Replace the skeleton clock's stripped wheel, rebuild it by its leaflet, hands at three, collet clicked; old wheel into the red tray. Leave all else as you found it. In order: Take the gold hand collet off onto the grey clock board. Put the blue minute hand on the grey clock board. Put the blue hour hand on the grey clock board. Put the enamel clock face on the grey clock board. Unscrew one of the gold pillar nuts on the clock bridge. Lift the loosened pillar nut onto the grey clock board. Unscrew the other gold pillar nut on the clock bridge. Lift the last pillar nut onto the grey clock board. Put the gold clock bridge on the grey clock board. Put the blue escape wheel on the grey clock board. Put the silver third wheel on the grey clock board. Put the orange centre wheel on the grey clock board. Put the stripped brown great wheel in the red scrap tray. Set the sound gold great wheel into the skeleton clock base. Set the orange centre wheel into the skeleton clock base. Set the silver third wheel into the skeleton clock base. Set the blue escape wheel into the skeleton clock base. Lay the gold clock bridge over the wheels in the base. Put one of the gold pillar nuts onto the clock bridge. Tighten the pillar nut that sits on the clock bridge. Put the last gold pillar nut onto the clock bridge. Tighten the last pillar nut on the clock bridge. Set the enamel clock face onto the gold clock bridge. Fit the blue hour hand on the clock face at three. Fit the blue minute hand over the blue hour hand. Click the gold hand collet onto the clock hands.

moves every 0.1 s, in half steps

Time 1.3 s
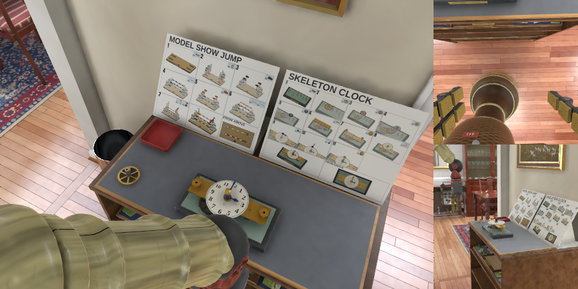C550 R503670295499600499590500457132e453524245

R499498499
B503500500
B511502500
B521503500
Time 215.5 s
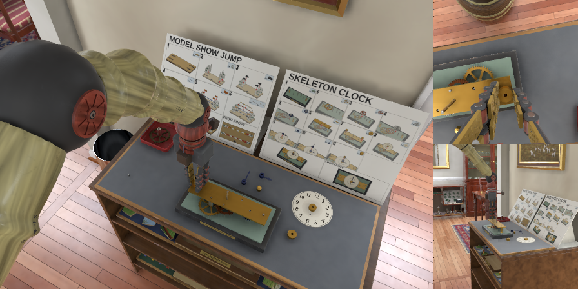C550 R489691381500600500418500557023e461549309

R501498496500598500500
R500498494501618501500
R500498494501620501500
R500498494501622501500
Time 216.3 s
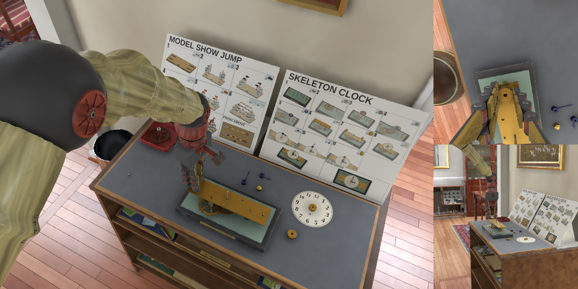C550 R490691381500600500567500574024e461549309

R497498494501620501500
R498498496500622503500
R498498496500622503500
R498498496501620501500
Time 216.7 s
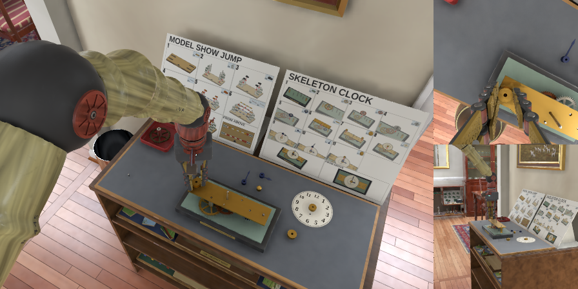C550 R490691381501600500600499494024e461549309

R498498496501620501500
R498498496500620503500
R498498496502620504500
R498498496503622503500
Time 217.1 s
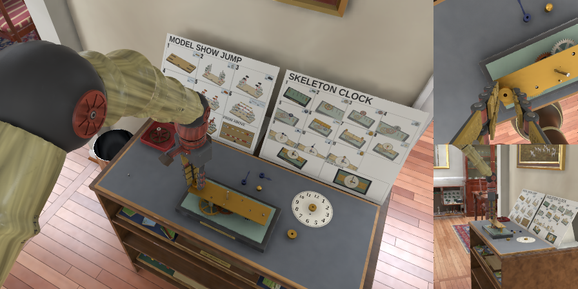C550 R490691380500600500558500419024e461549309

R498498496501622501500
R498498496501620501500
R500498497501620501500
R500498497501620501500
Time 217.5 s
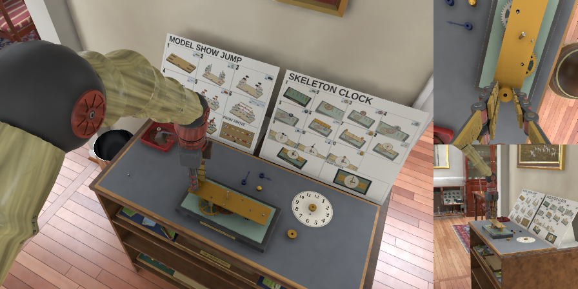C550 R489691380501600500472500404023e461549309

R500498497501620501500
R500498497501620501500
R501498496501620501510
R501498496501620501500
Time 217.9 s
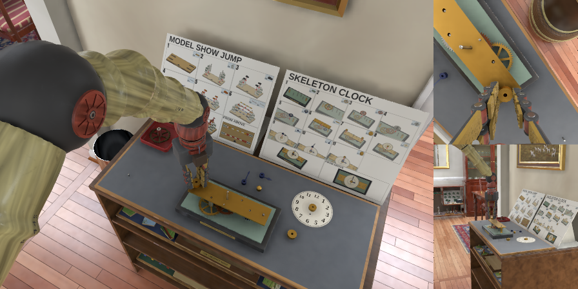C550 R489691381500600500408500462023e461549309

R501498496501604501500
R500498494501520501500
R500498494500432500500
R500498497499388499500
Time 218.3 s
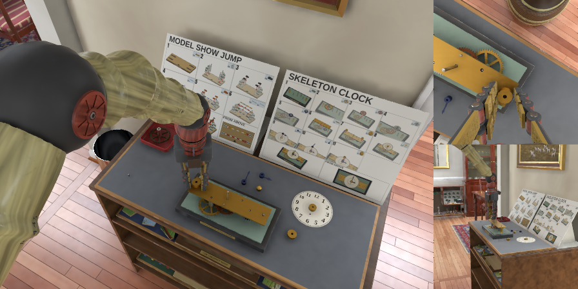C550 R489692380500600500402500479032e461549309

R501496499499380499500
R501496499500380500500
R501496499500380500500
R501496499500380500500
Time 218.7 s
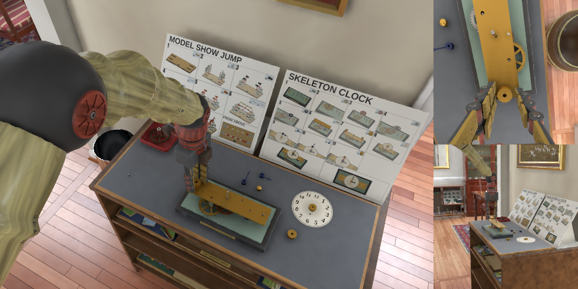C550 R489692380500600500455500411034e461549309

R501496499500380500500
R501496499500380500500
R501496496501380499500
R501496496501382499500
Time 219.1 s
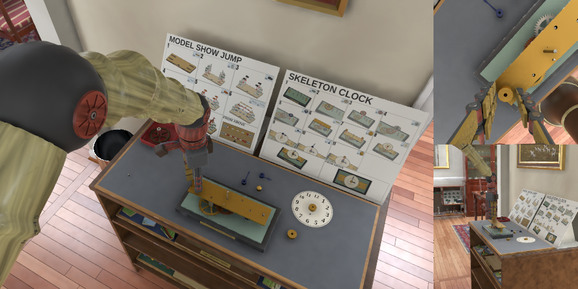C550 R489692380500600500532500405034e461549309

R500496497499382499500
R500498497499380499500
R501498499499380499500
R503496497500380500500
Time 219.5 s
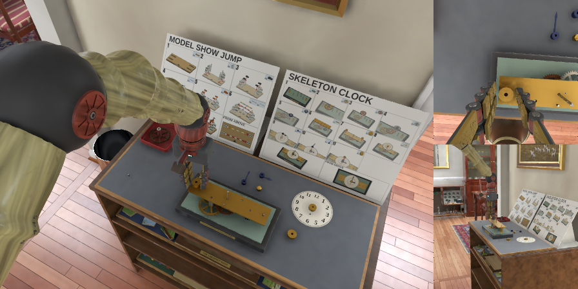C550 R489692380500600500597500476034e461549309

R500496497500380500500
R500496497501380499500
R500496497500380497500
R500496497499382499500
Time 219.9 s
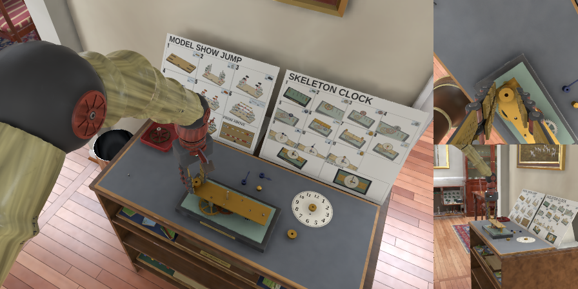C550 R489691380500600500579500561034e461549309

R500498497499382499500
R501498499500380500500
R503496497500380500486
R503496497500380500500
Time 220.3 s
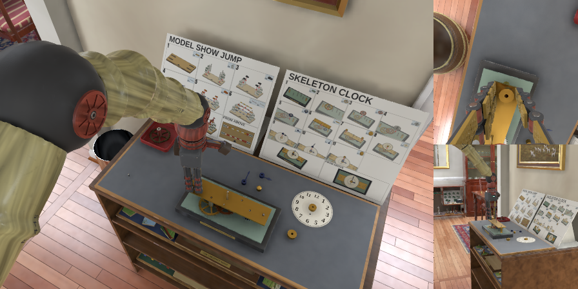C550 R489692380500600500502500600034e461549309

R500496497501380499500
R500496497501380499500
R500496497499390499500
R501496496499432499500
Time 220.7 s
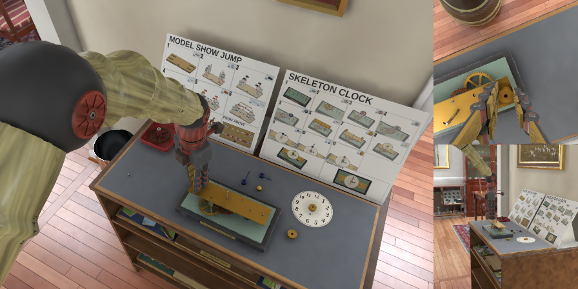C550 R489691380500600500425500566025e461549309

R500498497500474500500
R500498497501496501492
hold
R500498497500500500500
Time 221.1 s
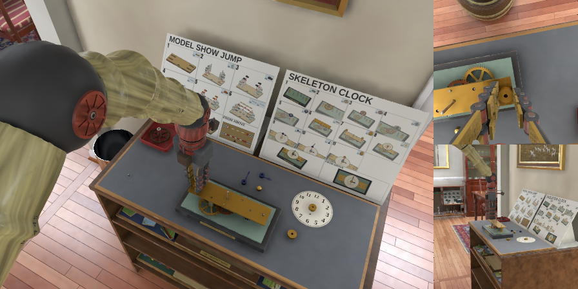C550 R489691380500600500418500557024e461549309

hold
R500498497500500500504
R501498496500508500500
R501498496500550500500
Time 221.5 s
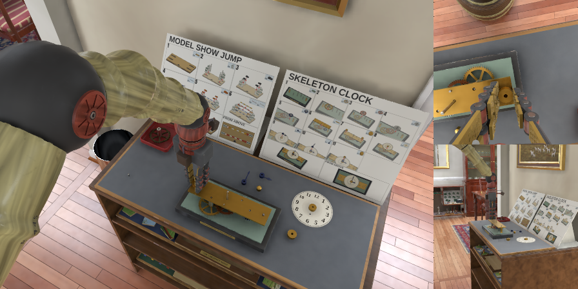C550 R489691380500600500419500558024e461549309

R501498496501596501500
R501498496501616501500
R501498496500618503500
R500498494500620503500
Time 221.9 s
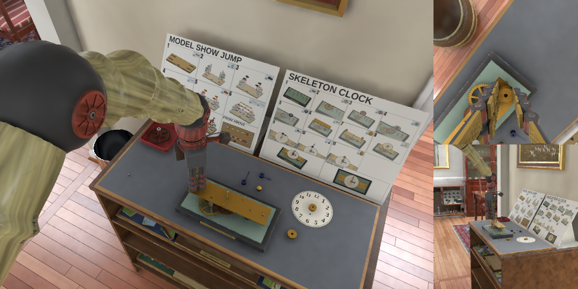C550 R489691381500600500484500599024e461549309

R500498494500620500500
R498498496500620500500
R498498496500620503500
R500498494500620503500
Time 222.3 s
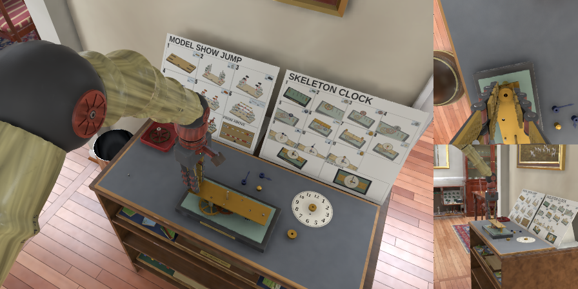C550 R489691381500600500567500574024e461549309

R500498494501620501500
R498498496501620501500
R498498496501620501500
R498498496501618501500
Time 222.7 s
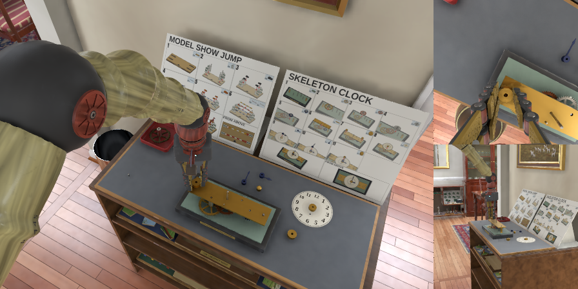C550 R489692380501600500600499493024e461549309

R498498496500618503500
R500498494500620503500
R500498494501620501500
R500498494501620501500
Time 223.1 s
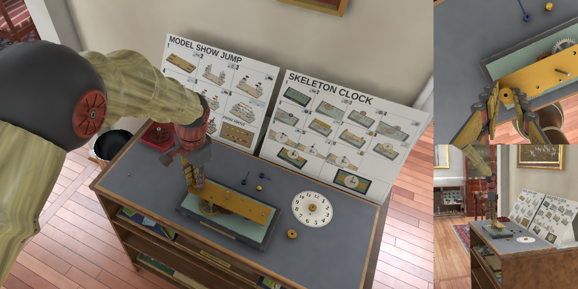C550 R489692380501600500566499425024e461549309

R500498494501620501500
R500498494501620501500
R500498494503620503500
R500498494503620503500
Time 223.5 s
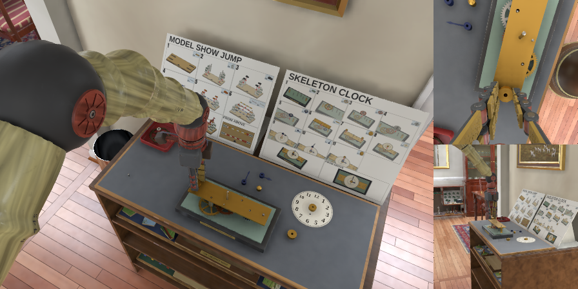C550 R489692381501600500483500402024e461549309

R500496494501620501500
R500496494500620503500
R500496494500620503510
R500496494501620501500
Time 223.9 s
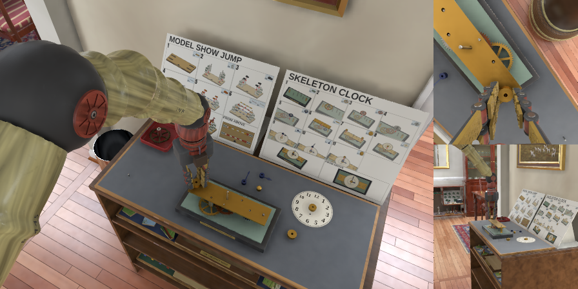C550 R489692381500600500412500452024e461549309

R500496494500602500500
R500496494499520501500
R500496494499432501500
R501498496500388500500
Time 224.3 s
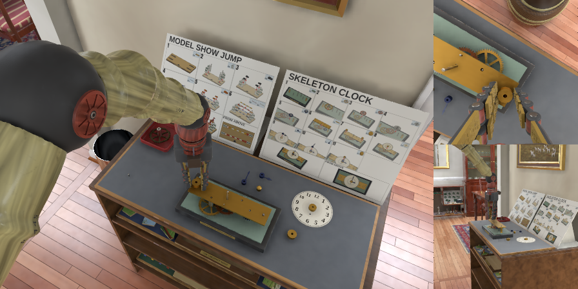C550 R489692380500600500402500480032e461549309

R501498499500380497500
R501496499499380499500
R500496500499380499500
R501496499500380500500
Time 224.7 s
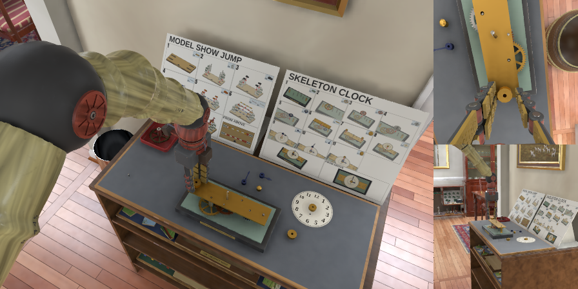C550 R489692380500600500455500411034e461549309

R500496497500380500500
R501496496500380500500
R500496497500380500500
R501496499499380499500
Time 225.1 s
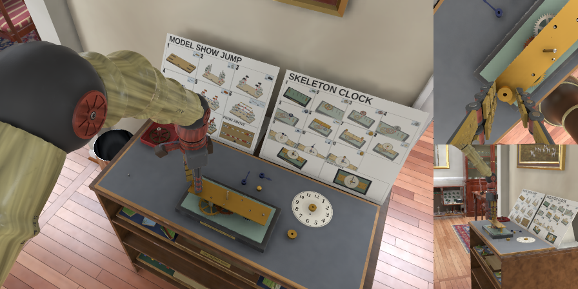C550 R489692380500600500542500409034e461549309

R501496499500380497500
R500498497500380500500
R501498496500382500500
R503496497500382500500
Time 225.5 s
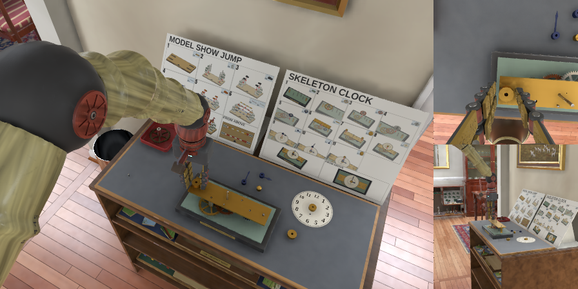C550 R489692380500600500597500476034e461549309

R501496499499380499500
R500496497500380497500
R500498497501380499500
R500496497500380500500
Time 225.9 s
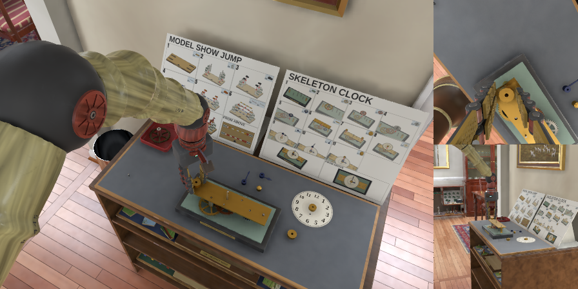C550 R489692380500600500579500561034e461549309

R501496496499380499500
R501496499499380499500
R500496497500382500485
R500496497500382500500
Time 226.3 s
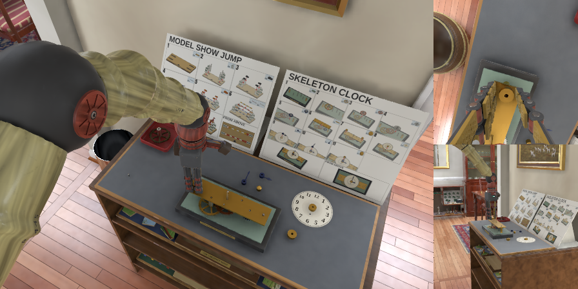C550 R489692380500600500502500600034e461549309

R501496496501380499500
R501498499501380499500
R500498497500388500500
R500498497500430500500
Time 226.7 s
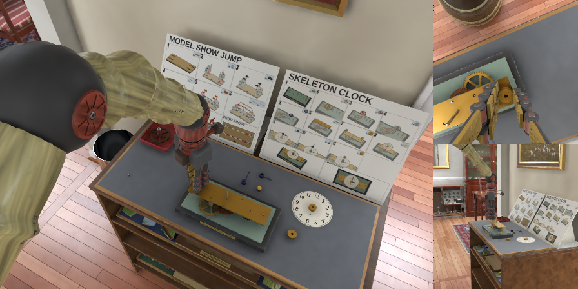C550 R489692380500600500424500565024e461549309

R500496497500476500500
hold
R500496497500500500493
R500496497500500500504
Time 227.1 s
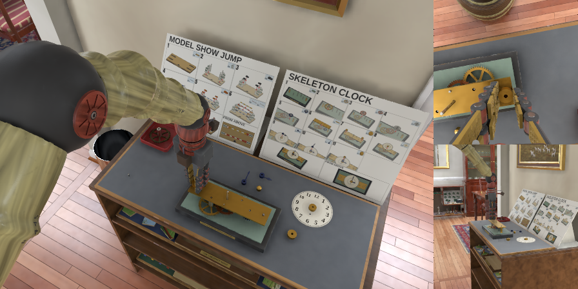C550 R489692380500600500418500557024e461549309

hold
hold
R500496497500550500500
R500496497501600501500
